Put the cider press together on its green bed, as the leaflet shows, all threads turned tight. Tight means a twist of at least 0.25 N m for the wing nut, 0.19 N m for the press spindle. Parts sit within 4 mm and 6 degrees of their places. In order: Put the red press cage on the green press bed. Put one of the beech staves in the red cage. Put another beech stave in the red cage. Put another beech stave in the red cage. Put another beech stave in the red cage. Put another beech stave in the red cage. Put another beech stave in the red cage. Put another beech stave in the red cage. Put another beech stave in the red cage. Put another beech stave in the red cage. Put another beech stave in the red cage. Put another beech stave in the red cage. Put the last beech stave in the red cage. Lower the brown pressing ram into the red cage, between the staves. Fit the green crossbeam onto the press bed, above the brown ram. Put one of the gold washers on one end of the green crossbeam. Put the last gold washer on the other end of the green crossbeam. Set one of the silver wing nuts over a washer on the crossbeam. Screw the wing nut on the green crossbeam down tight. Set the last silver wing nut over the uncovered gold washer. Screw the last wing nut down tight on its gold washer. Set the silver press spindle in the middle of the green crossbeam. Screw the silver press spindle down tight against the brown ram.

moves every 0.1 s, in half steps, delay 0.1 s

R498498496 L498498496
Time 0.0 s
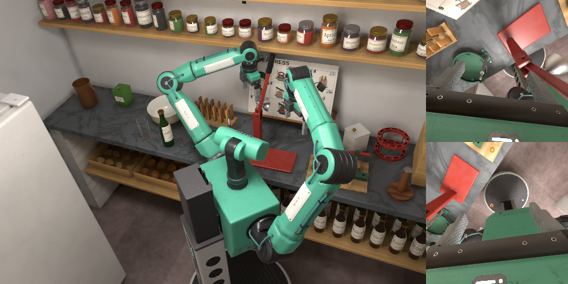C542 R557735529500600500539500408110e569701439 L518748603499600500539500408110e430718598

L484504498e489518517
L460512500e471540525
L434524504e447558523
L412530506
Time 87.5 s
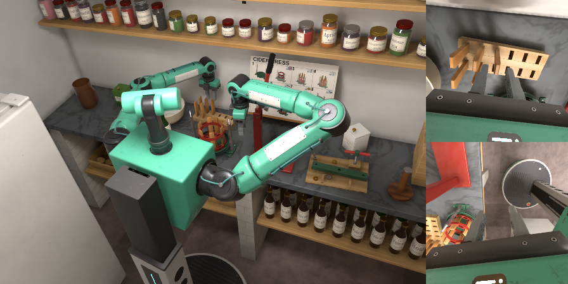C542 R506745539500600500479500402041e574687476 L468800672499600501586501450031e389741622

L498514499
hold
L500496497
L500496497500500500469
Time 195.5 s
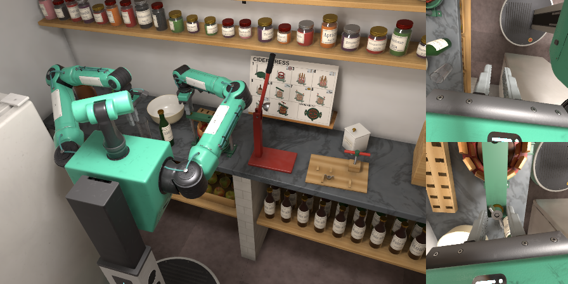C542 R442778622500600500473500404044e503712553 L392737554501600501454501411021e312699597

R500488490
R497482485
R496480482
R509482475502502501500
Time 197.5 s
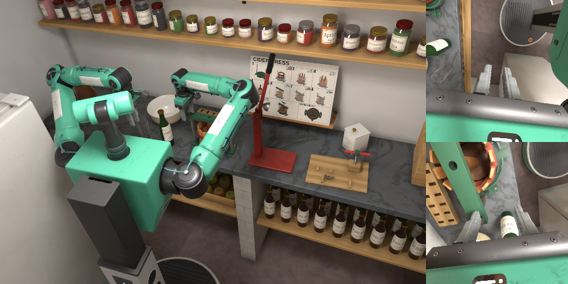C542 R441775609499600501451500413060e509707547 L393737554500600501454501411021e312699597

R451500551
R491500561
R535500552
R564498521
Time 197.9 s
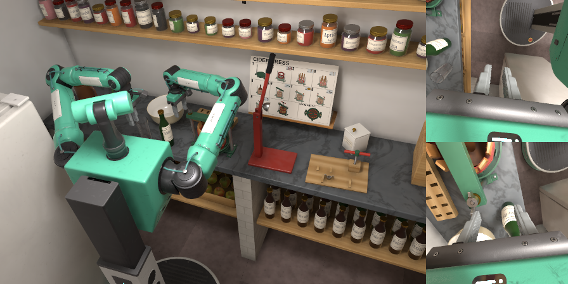C542 R433775619500600499447499415059e499709553 L392737554501600501454501411021e312700597

R571498484
R547498448
R512498429e539484472
R471498440e506486492
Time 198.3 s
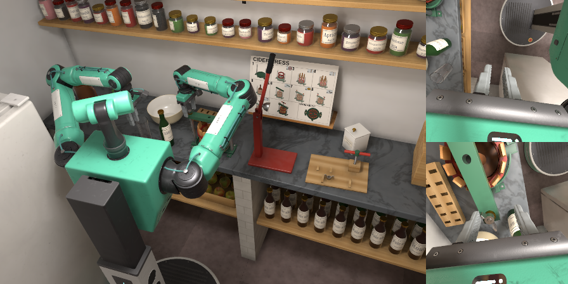C542 R444775614500600500448500415060e507709549 L393737554501600501454501411021e312699597

R439498471e471492515
R434500510e447504533
R448500545
R485500559
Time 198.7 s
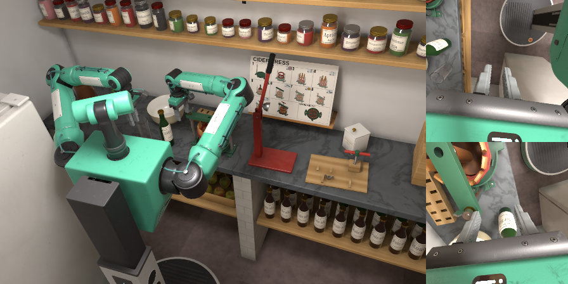C542 R434775611500600500447500415060e504707550 L392737554501600501454501411021e312699597

R527500556
R559498528
R570498491
R552500455
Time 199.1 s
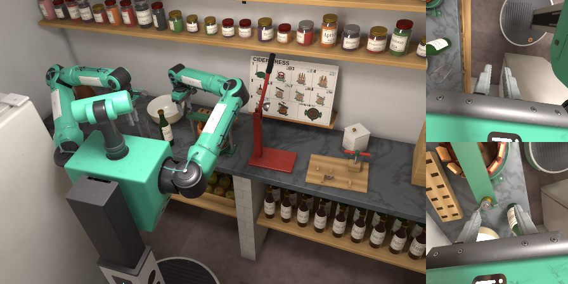C542 R439775620500600499448499415059e501710553 L392737555501600501454501411021e312699597

R521498430
R477498437
R444496465e476490512
R434498504e450498529
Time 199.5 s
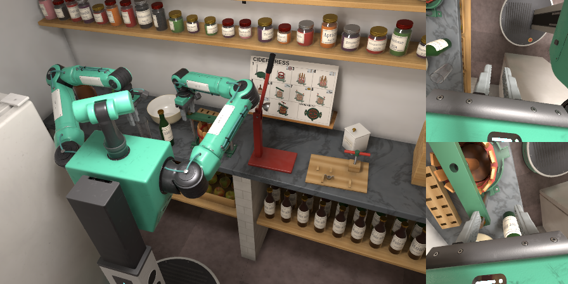C542 R441775609500600500447500415060e509708547 L393737554500600501454501411021e312699597

R444500540e439508537
R476500557
R521500559
R556500533
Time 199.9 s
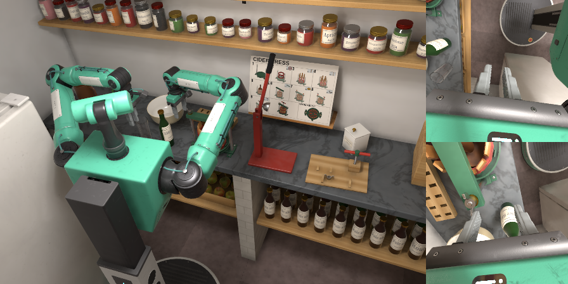C542 R432775618500600499447500415059e499708553 L392737554501600501454501411021e312699597

R571500496
R555498477
R531498483
hold
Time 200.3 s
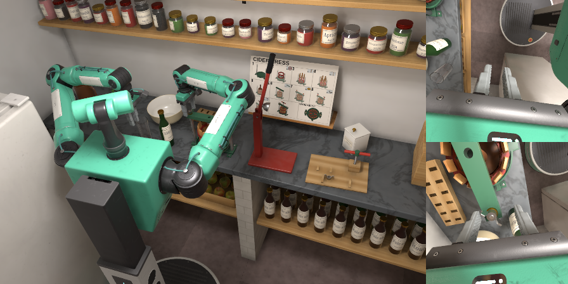C542 R443775618500600500448500415060e505710550 L392737554501600501454501411021e312699597

hold
hold
R500498497
hold
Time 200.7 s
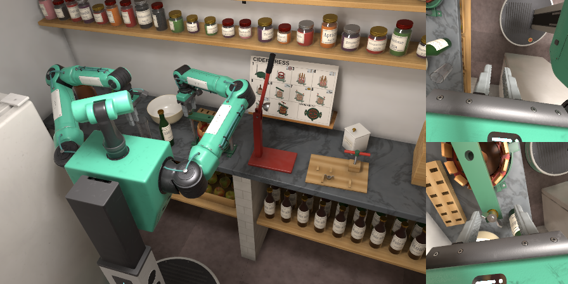C542 R443775618500600500448500415060e506710550 L392737554501600501454501411021e312699597

hold
R501498496
hold
hold
R501498496
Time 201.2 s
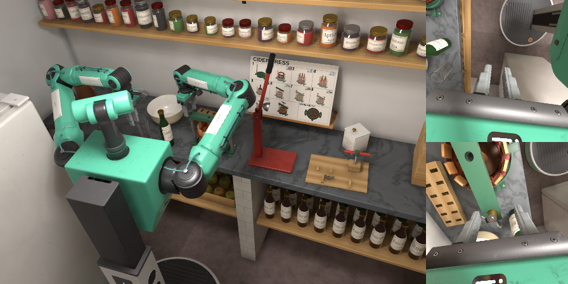C542 R444775618500600500448500415060e506709550 L392737554501600501454501411021e312699597

R502498491
R504498488
R504496485
R503496482
R502498481
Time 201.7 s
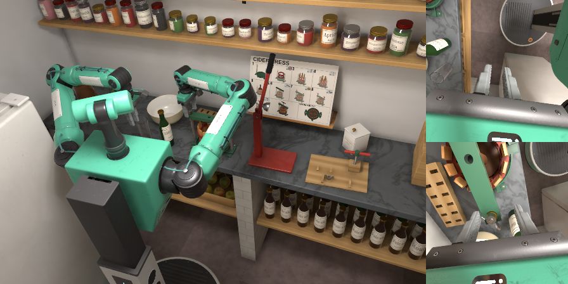C542 R444775617500600500448500415060e507709549 L392737555501600501454501411021e312699597

R500498480
R496498479
R494498478
R493496477
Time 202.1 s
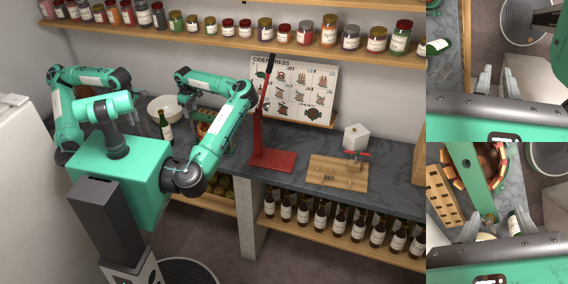C542 R444775615500600501448501415061e509709548 L392737555501600501454501411021e312699597

R493496477
R491496473
R490496470
R500496493500500500500
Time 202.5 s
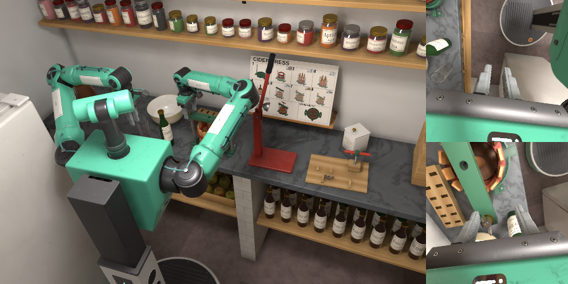C542 R444776614500600502447502415062e510708547 L392737555501600501454501411021e312699597

R499496494497500500507
hold
hold
hold
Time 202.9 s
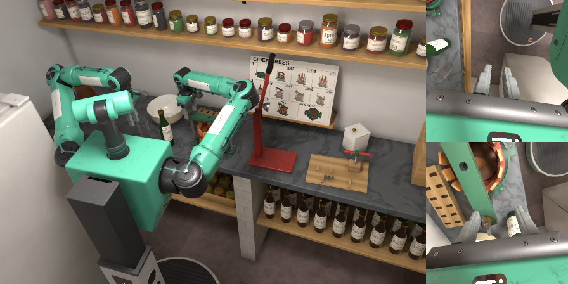C542 R444775613500600502447502415061e509708547 L392737554501600501454501411021e312699597

hold
R498496493
R499484502496498502500
R505470506
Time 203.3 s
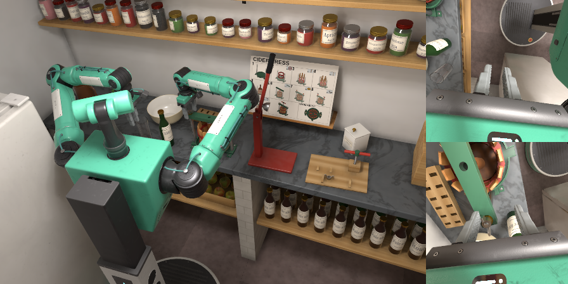C542 R444775613500600501447501415061e509708547 L392737554501600501454501411021e312699597

R516462495500502500500
R528468474498504499482
R547488443497504498500
R564508420497504498500
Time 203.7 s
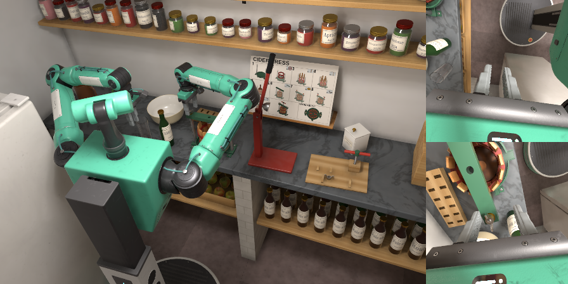C542 R447769612500600499447499415047e511706545 L392737554501600501454501411021e312699597

R579524407498504499500
R586534405e585512422
R591542408500502500500e584518413
R594542413e579526410
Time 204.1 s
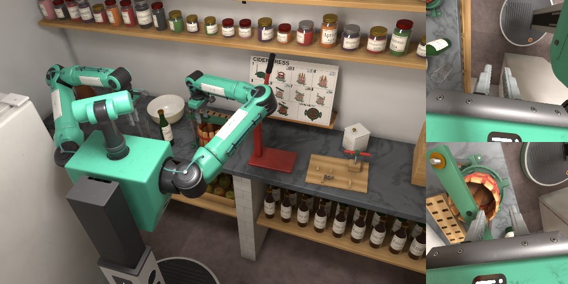C542 R462774595501600498445499417042e527707531 L392737554501600501454501411021e312699597

R596542417e576532404
R598542421500502500500e569536400
R603544425e560534395
R605542429
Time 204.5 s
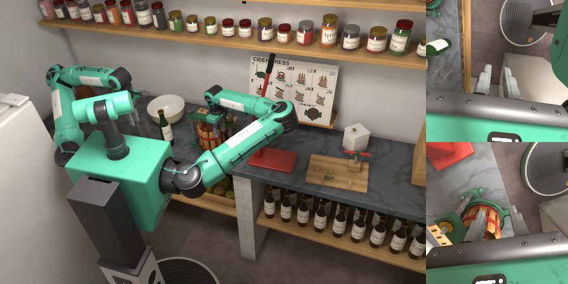C542 R482783577501600499444500417042e543713510 L393737554501600501454501411021e312699597

R606540435
R609540437501500498500
R611542441
R613540445e518534401
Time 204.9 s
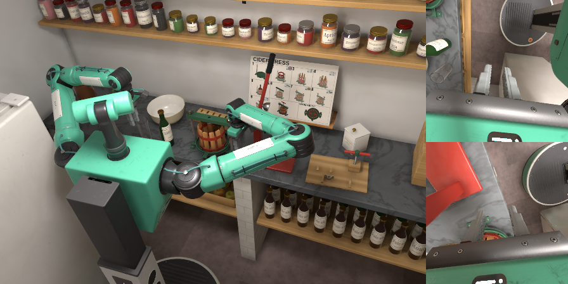C542 R505792563501600500444500417042e553722486 L393737554501600501454501411021e312700597

R613538451500502500500e510526412
R615538455
R617538459
R619536463
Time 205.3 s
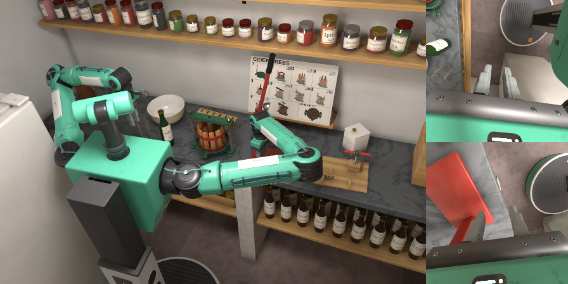C542 R529801553500600500443500418042e556729465 L393737554501600501454501411021e312700597

R621536467501502498500
R622534473
R624534477
R624532479
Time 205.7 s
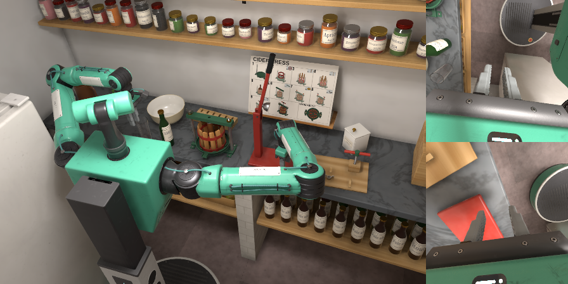C542 R555809545500600500442500418042e555734454 L393737554500600501454501411021e311700597

R625532482500502500500e499496517
R624530487
R619524493500502497500
R609524496
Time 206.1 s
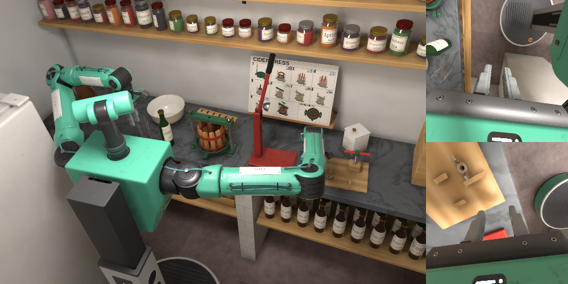C542 R581816541499600500442500419042e555734456 L393737554500600501454501411021e311699597

R584516499
R558510499
R529502502
hold
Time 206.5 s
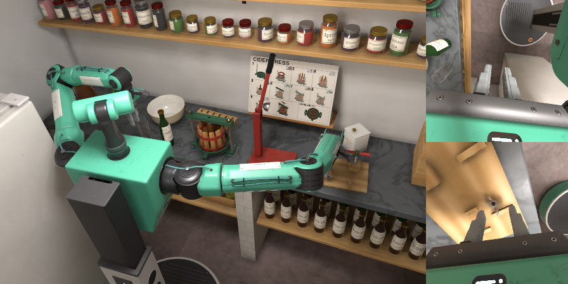C542 R600821540500600500441500419042e556735464 L393737554500600501454501411021e311699597

hold
hold
hold
hold
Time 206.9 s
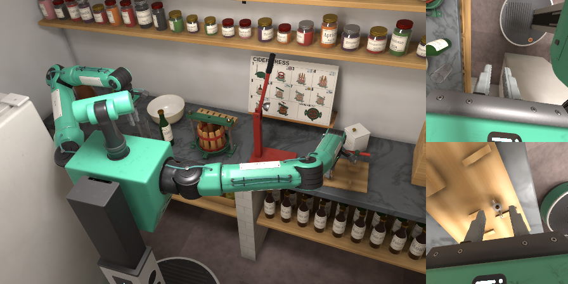C542 R602821540500600500441500419042e556735465 L393737554500600501454501411021e311699597

R494498501
R493496502
hold
hold
hold
